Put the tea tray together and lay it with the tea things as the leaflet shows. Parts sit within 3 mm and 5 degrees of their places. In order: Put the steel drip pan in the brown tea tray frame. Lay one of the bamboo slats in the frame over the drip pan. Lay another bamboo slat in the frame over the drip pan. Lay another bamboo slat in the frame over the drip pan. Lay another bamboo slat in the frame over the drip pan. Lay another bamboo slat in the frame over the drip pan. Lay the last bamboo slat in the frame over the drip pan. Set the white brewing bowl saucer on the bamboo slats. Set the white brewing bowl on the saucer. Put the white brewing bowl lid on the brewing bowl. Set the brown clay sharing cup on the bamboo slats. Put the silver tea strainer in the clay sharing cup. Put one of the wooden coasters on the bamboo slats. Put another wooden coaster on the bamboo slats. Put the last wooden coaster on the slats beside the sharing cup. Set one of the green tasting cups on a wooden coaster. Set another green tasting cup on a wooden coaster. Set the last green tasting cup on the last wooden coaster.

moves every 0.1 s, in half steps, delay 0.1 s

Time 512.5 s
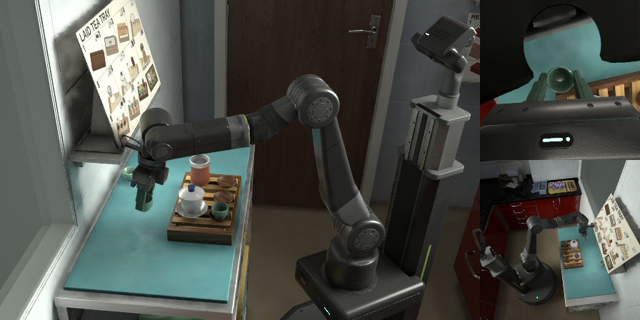C531 R449698531479598506527500596045e554627533

R578438534500508500500
R590460539499508498490
R595478542499508498490
R597490543502508499490
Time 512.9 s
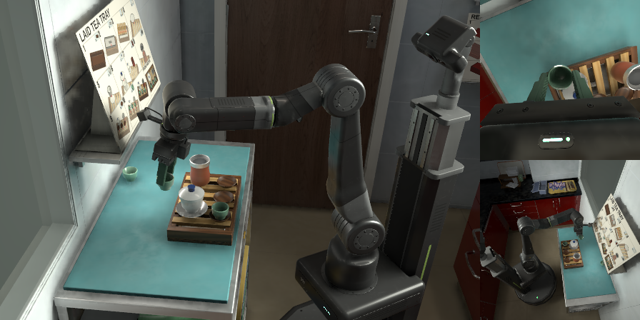C531 R466687539480598506533501594043e572622538

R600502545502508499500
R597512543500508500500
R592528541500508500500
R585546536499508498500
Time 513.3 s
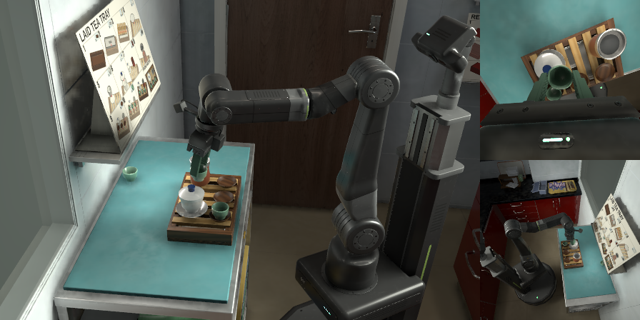C531 R487688548480598508539501592043e592620542

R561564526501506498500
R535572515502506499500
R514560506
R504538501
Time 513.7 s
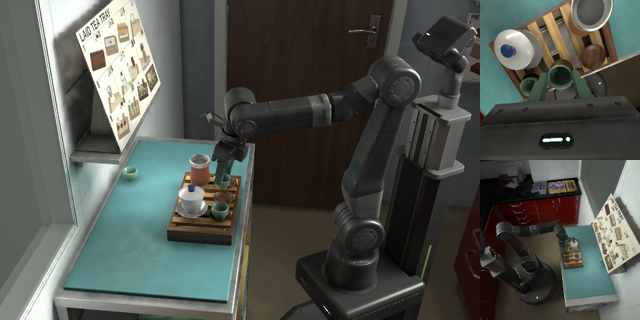C531 R498702553481598509543500590043e598620543

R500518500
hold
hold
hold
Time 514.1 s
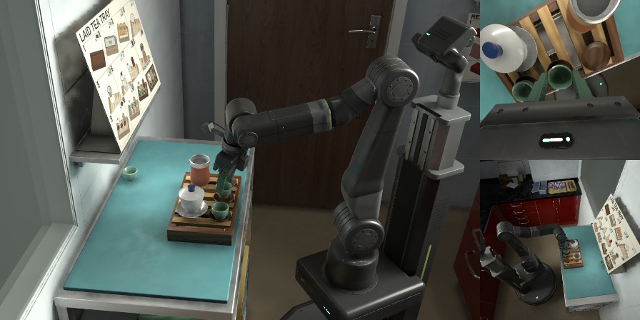C531 R498705553481598509543500590043e597620543

hold
hold
R499500498
hold
hold
R500500500
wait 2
R500500500
R499504502498500499500
R499510502
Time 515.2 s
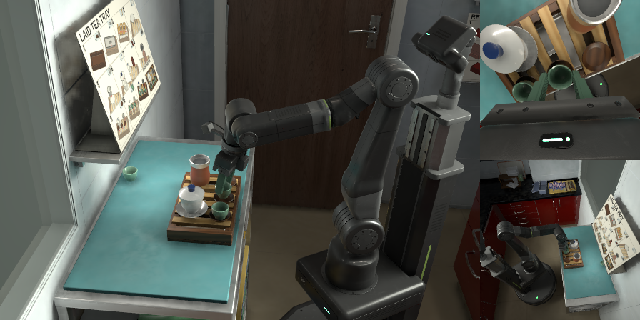C531 R498706554481598509543500590043e596620543

R500514500
R502514499
R500512500
R500508500
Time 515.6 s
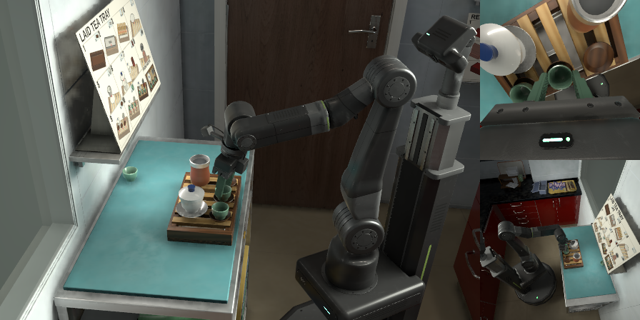C531 R497708554481598508543501590043e595620543

R502510499
hold
hold
R502510499501500498517
hold
